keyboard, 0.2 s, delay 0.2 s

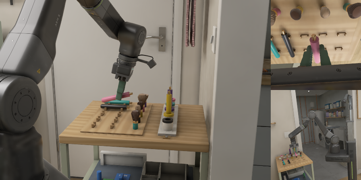R -57 319 1138, -22 97 4, -12 1 -99, 16. Base. Camera 416, 0 25 97, 100 0 0

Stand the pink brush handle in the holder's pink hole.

> d19 r18 w12 k1 q1 l8 x16
